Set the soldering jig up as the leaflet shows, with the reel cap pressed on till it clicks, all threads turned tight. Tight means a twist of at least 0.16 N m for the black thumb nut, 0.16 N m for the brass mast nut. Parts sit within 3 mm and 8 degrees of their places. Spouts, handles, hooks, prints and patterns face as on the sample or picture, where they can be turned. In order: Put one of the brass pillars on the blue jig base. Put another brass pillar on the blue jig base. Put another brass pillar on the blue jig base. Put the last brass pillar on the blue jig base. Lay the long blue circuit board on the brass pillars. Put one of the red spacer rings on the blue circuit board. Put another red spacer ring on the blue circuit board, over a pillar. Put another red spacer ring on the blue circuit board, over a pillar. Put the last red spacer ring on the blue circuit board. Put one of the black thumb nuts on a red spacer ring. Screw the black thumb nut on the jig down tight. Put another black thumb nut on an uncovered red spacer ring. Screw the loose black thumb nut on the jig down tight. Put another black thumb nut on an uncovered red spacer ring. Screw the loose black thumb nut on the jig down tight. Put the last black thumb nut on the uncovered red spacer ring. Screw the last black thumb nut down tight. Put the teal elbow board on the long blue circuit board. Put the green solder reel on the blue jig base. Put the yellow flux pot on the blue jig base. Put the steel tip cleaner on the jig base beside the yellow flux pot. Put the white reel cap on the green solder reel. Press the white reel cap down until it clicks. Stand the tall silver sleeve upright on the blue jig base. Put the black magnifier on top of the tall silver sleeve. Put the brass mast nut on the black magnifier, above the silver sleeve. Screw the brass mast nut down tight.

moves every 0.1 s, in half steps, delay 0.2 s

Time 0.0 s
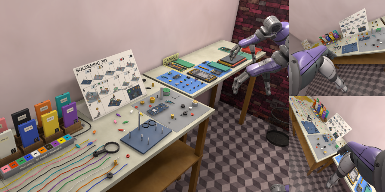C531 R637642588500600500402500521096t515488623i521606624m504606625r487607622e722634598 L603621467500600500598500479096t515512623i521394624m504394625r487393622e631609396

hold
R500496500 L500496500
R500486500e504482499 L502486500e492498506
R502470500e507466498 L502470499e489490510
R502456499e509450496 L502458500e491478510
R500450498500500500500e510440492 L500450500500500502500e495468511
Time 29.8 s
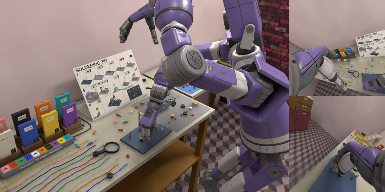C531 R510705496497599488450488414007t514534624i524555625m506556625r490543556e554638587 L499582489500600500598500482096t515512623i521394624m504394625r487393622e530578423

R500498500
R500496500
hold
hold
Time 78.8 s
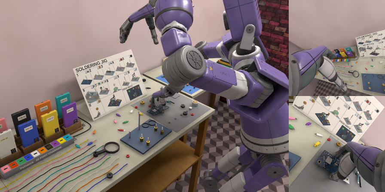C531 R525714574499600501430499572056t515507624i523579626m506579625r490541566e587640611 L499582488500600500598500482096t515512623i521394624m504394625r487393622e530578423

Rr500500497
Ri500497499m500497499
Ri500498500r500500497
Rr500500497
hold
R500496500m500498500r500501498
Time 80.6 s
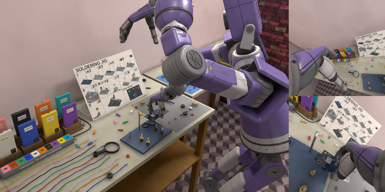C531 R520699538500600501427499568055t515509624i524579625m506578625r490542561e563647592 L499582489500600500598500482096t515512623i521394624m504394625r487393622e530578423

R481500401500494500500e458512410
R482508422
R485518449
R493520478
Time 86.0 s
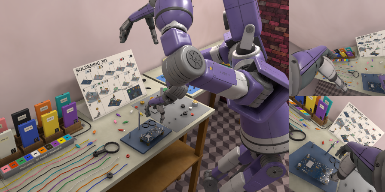C531 R518694522500600500423500564066t515506624i524587625m506587625r490541566e555648579 L499582489500600500598500482096t515512623i521394624m504394625r487393622e530578423

Rt500499500i499501500m500499500
R500500498t500496501i498506501m499489498
Rt500489500i495512500m499466480
Rt501485499i494514499m500460462
Rt501486498i494512498m501470457
Ri496507498
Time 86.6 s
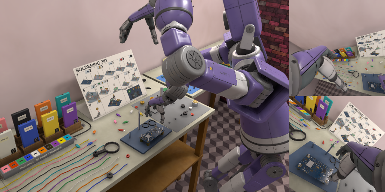C531 R518694522500600500423500564066t515502625i522593626m505573621r490541566e555648579 L498582489500600500598500482096t515512623i521394624m504394625r487393622e530578423

hold
Rm500499494
Rm500500496
hold
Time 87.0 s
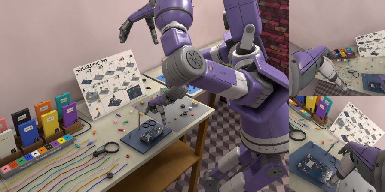C531 R518694522500600500423500564070t516489623i516603625m506543579r490541566e555648579 L499582489500600500598500482096t515512623i521394624m504394625r487393622e530578423

hold
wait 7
R494496515500496500500t500508501i500499500
R487494530500492500500t500513501i500493500
R482498543500488500500t500515500i500490500
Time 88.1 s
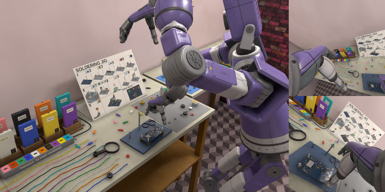C531 R518694522500600500423500564069t516488623i515601625m506543575r490541566e555648579 L499582489500600500598500482096t515512623i521394624m504394625r487393622e530578423

R480506549500488500500t500513493
R478512550500488500500t500514486i500491491
R478514550500488500500t500512484i500489484
R478514548500486500500t500510488i500489483
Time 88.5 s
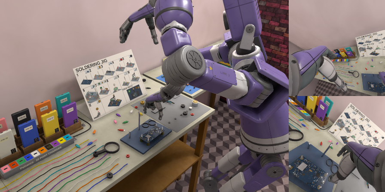C531 R515694530500600500419500558048t516504623i515591626m506543575r490541566e558645587 L499582489500600500598500482096t515512623i521394624m504394625r487393622e530578423

R480514551500486500500t501511494i501491489e527480541
R480514549500488500500t501510498i501490496e526480539
R478516550500488500500t501510500i501490500e528482536
R478516548498488500500t500499500i500499500m500500499e529486532
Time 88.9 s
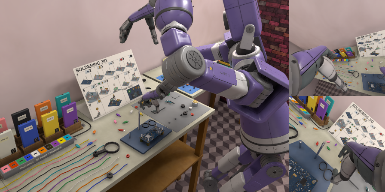C531 R511697540500600500413500550027t516519607i516577608m506543575r490541566e564642596 L498582489500600500598500482096t515512623i521394624m504394625r487393622e530578423

R480516549500488502500t500498499i500500499m500500497r500500498e530486530
R480518549500488502500t500497500i501496500m500500499r500499500
R478516550500488500500t500502500i500495500m500500501
R480516549500488500500t500504500i500496500r500500501
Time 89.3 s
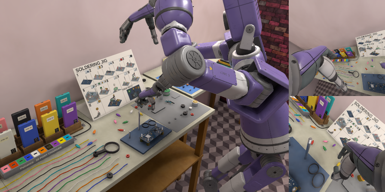C531 R507700550500600500409500542019t517524606i517571608m506543574r490541566e569638603 L498582489500600500598500482096t515512623i521394624m504394625r487393622e530578423

R480516549500488500500t500504500m500500501
R480518549500488500500t500499500i500499500
R478518548500488500500t500499500i500498500m500500498r500500498
R478518548500488502500t500502500i500499500m500501500r500500501
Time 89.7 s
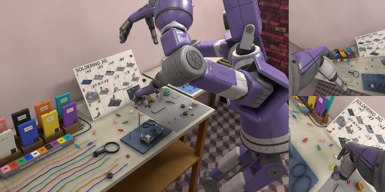C531 R502703560500600500406500534014t517526606i517566607m506543574r490540566e574636607 L498582489500600500598500482096t515512623i521394624m504394625r487393622e530578423

R478518548500488502500t500502499i500498499m500500499r500500499
R480520549500486500500t500501500i500501500m500500501r500500501
R481520545500488500500t500501500i500499500e504490507
R482522541500490500500i500501501
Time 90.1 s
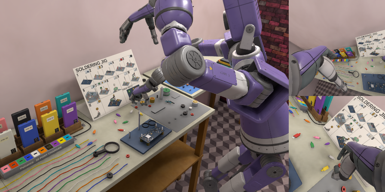C531 R498707570500600500403500526012t517527606i517565607m506544574r490540566e578635609 L498582489500600500598500482096t515512623i521394624m504394625r487393622e530578423

R486520532500492500500
R493512519500494500500
R498506508
hold
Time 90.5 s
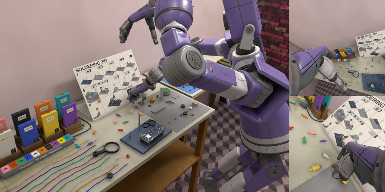C531 R494712579500600500402500518011t517528606i518566608m506543574r490540566e578634610 L498582489500600500598500482096t515512623i521394624m504394625r487393622e530578423

hold
R500512498500500502500
R502524499501500504500
R502528499
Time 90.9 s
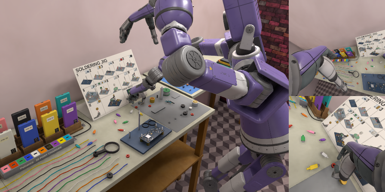C531 R494712579500600500401500517011t517528606i518566608m506543574r490540566e578634610 L499582489500600500598500482096t515512623i521394624m504394625r487393622e530578423

R500522498
R500522500
R500520500
R500512500
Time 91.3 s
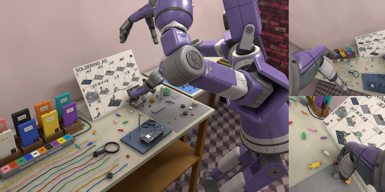C531 R494717579498600501401498517011t517528606i518566608m506543574r490540566e578637609 L499582489500600500598500482096t515512623i521394624m504394625r487393622e530578423

hold
Rt501502501i500497500
Rt501504501i500495500
hold
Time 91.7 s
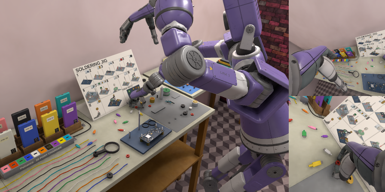C531 R494719579498600500401498517011t517529606i518566608m506543574r490540566e578638608 L499582489500600500598500482096t515512623i521394624m504394625r487393622e530578423

Rt501504500i501495500
Ri501496500
hold
Rt500501499i500497498m500500499
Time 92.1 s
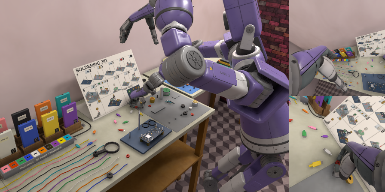C531 R494719579498600500401498517005t517532606i518561608m506543574r490540566e578638608 L499582488500600500598500482096t515512623i521394624m504394625r487393622e530578423

Rt501505497i501494496m500500497r500500497
Rt501509496i502490495
Ri502491495m500500497r500500497
Rt501509496i502489495m500500497r500500497
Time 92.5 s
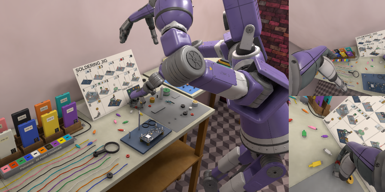C531 R494719579498600500401498517004t518533605i518560607m506543572r490540564e578638608 L499582488500600500598500482096t515512623i521394624m504394625r487393622e530578423

Rm500500497
Rt500509496m500500497r500500497
hold
Rm500500497r500501497
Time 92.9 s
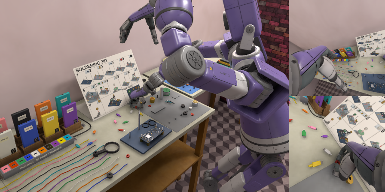C531 R494719579498600500401498517004t519533606i520560608m506544569r490540561e578638608 L499582489500600500598500482096t515512623i521394624m504394625r487393622e530578423

hold
hold
R502502500m500501497r500501498
R502498500
R500492500
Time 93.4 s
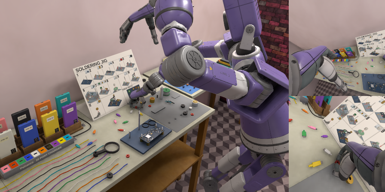C531 R494719579498600500401498517003t518533606i520560608m506544565r490541558e578638608 L499582489500600500598500482096t515512623i521394624m504394625r487393622e530578423

R502484500
R510476494
R524470487500498500500
R544468471500494500500e524480518
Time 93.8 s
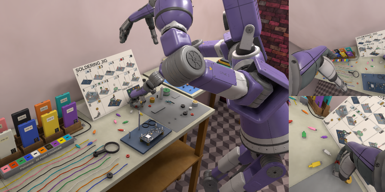C531 R494717579498600501401498517004t518533606i520559608m506545563r490542556e578637609 L498582489500600500598500482096t515512623i521394624m504394625r487393622e530578423

R563468453498490500500e532480522
R569470436498488500500e527488517
R569474426500488498500
R559472415500490498500
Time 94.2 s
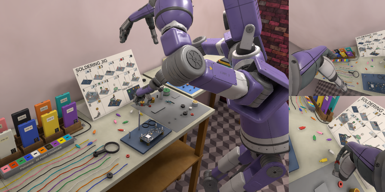C531 R504710572498600500401498512004t518533606i520559608m506545563r490542556e583634613 L499582489500600500598500482096t515512623i521394624m504394625r487393622e530578423

R551476407500490498500
R540478401500488498500
R529480398499488498500e457518473
R514482398499488498500e443520462
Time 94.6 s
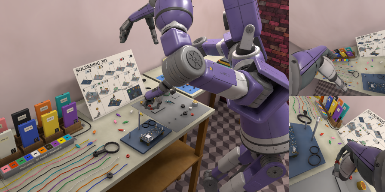C531 R516705554499600500400499505004t518533606i520559608m506545563r490542556e585635613 L499582489500600500598500482096t515512623i521394624m504394625r487393622e530578423

R502484396500488500500e434524449
R491488393500488500500e429526438
R478488394500488500500e427522429
R465492399500488498500e429518426
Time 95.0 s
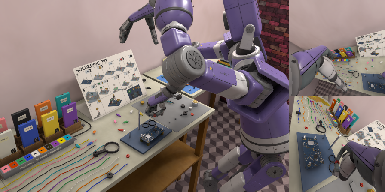C531 R519701533499600500400499496004t518533606i520559608m506545563r490542556e574640605 L499582489500600500598500482096t515512623i521394624m504394625r487393622e530578423

R455496405500488498500e434512423
R447500413500488500500e442508424
R444506425500490502500e453504431
R455514448498492500500
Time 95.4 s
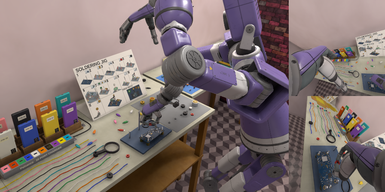C531 R511700512500600500401500488004t518533606i520559608m506545563r490542556e559643590 L498582489500600500598500482096t515512623i521394624m504394625r487393622e530578423

R474518473
R488514491
R496506499500500502500
hold
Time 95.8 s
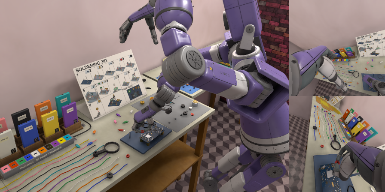C531 R503703503501600500401501483004t518533606i520559608m506545563r490542556e552644579 L498582489500600500598500482096t515512623i521394624m504394625r487393622e530578423

hold
Rt502509495i501489493r500501499
R500504500
R498508500
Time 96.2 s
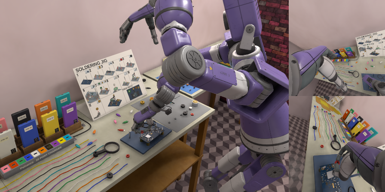C531 R503703503500600500401500483004t518533606i520559608m506545563r490542556e552645579 L499582489500600500598500482096t515512623i521394624m504394625r487393622e530578423

R498512501
R498510501
R498510501
R500510500
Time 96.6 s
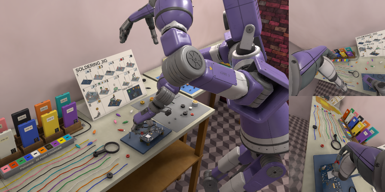C531 R503705503500600500401500483004t520533606i520559608m506545563r490543555e553646578 L498582489500600500598500482096t515512623i521394624m504394625r487393622e530578423

R500512500
R500512498
R500512498
R500510500
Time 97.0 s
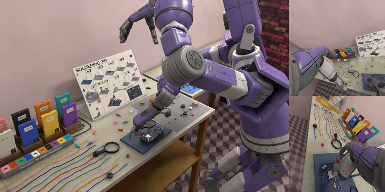C531 R502707503500600500401500483004t520533606i520559608m506545563r490543555e553647578 L499582489500600500598500482096t515512623i521394624m504394625r487393622e530578423

R500510500
R500510500
R500512500
R500510500
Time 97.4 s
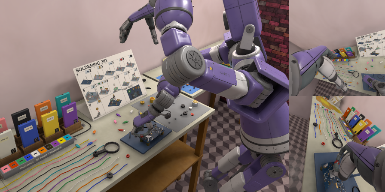C531 R502709503500600500401500483004t520533606i520559608m506545563r490543555e554648578 L498582489500600500598500482096t515512623i521394624m504394625r487393622e530578423

R500500500
hold
hold
hold
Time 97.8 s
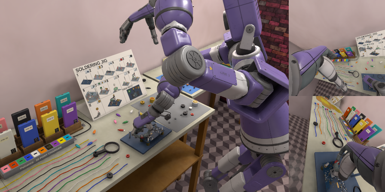C531 R502710503500600500401500483004t520533606i520559608m506545563r490543555e554649577 L498582489500600500598500482096t515512623i521394624m504394625r487393622e530578423

hold
Rt499510495i501489494
hold
R500504500
R498508500
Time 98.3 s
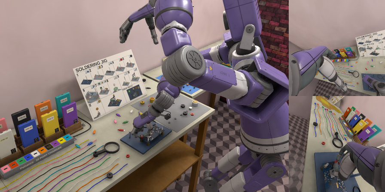C531 R502710503500600500401500483004t519533606i520559608m506545563r490543555e554648578 L499582489500600500598500482096t515512623i521394624m504394625r487393622e530578423

hold
R500500500
hold
hold
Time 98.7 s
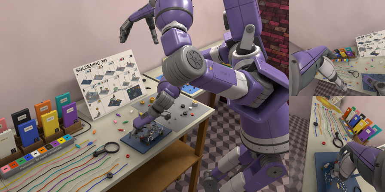C531 R502710503500600500401500483004t518533606i520559608m506545563r490543555e554649577 L499582489500600500598500482096t515512623i521394624m504394625r487393622e530578423

hold
hold
hold
Rt501509496
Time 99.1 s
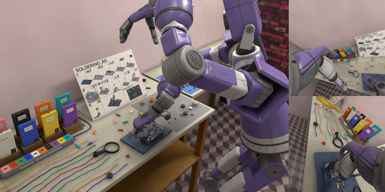C531 R502710503500600500401500483004t518533606i520559608m506545563r490543555e554649577 L499582489500600500598500482096t515512623i521394624m504394625r487393622e530578423

Rt501505498i500495498
Rt500499500i500500501
Ri500501500
Rt500498500i500502500
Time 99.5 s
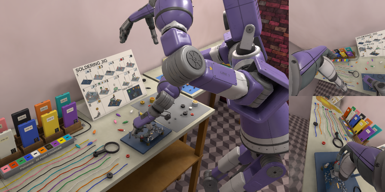C531 R502710503500600500401500483004t519533607i520559608m506545563r490543555e554649577 L499582489500600500598500482096t515512623i521394624m504394625r487393622e530578423

Rt500497501i500503500
Rt500496500i500504500
Rt500496500i500505500m500500502r500499502
Rt499496500
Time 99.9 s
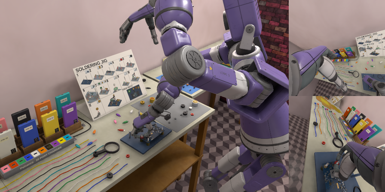C531 R502710503500600500401500483007t519531607i520561608m506545563r490543555e554649577 L498582489500600500598500482096t515512623i521394624m504394625r487393622e530578423

Rt499496501
Rt499496501
hold
Rt499496501
R502488500t499496501
R502474500
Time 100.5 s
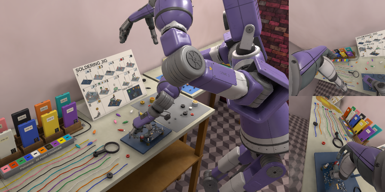C531 R502710503500600500401500483011t518529606i520565608m506545565r490542557e554649577 L498582488500600500598500482096t515512623i521394624m504394625r487393622e530578423

R489462485t499495501
R470462462502504500500t500501500i499500500m500499504r500499504
R455478440502506500500t500503500i498500500m500500506r500499505
R448502426500508500500m500500506r500499506e466498412
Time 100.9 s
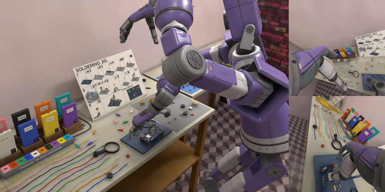C531 R500704500500600500401500484015t518525607i520565608m506544566r490542558e551647574 L499582489500600500598500482096t515512623i521394624m504394625r487393622e530578423

R450524426500508500500i498500500m500500505r500499505
R456538434500508500500m500499504
R468542451
R481538469500504502500r500500501
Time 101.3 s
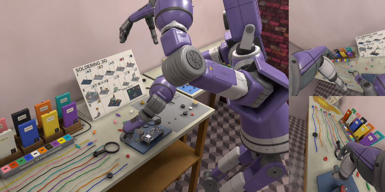C531 R491706487501600501401501489012t518528607i518565608m506544572r490540564e546647561 L498582488500600500598500482096t515512623i521394624m504394625r487393622e530578423

R491526486
R497512495
hold
hold
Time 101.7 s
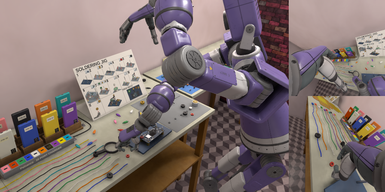C531 R487713481500600501400500491011t518528607i517565608m506543574r490540566e546650549 L498582489500600500598500482096t515512623i521394624m504394625r487393622e530578423

R501512494500500502500
R503522488499500504500
R503526488
R499522496
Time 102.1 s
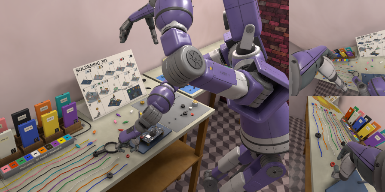C531 R487714480499600500400499491011t518528607i517565608m506543574r490540566e547650549 L499582489500600500598500482096t515512623i521394624m504394625r487393622e530578423

R500522500
R500520500
R500514500
hold
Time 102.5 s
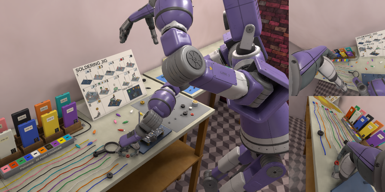C531 R487719479498600500400498491011t518528607i517565608m506543574r490540566e548653546 L498582489500600500598500482096t515512623i521394624m504394625r487393622e530578423

hold
Rt500503500i500497500
Rt500505500i500495500
hold
Ri500496500
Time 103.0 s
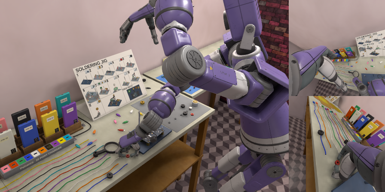C531 R487719479498600500400498491010t517529606i518564607m506543574r490540566e548653546 L499582489500600500598500482096t515512623i521394624m504394625r487393622e530578423

Ri500496501
Rt500499500i500499500
Rt501503498i501496498m500500498r500500498
R502506500t501507496i501492496m500500497r500500497
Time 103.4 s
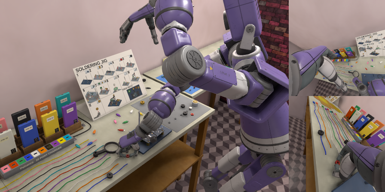C531 R487719479498600500400498491005t517532606i518560608m506543574r490540566e548653546 L499582489500600500598500482096t515512623i521394624m504394625r487393622e530578423

Rt501509496i501492496m500500497
Rt501510496i502490496m500500497r500500497
Rm500500497r500500497
Rm500500497
